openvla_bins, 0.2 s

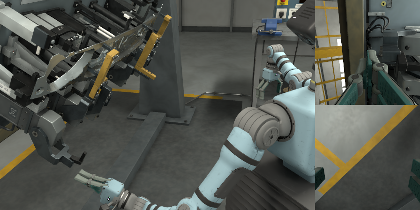R 571 -49 1483, 5 90 43, -88 24 -41, 120. L -263 249 1001, -90 -44 8, 34 -79 -51, 0. Camera 1373, -5 -90 -43

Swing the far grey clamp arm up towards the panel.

128 128 128 128 128 128 255 108 116 128 128 128 128 0
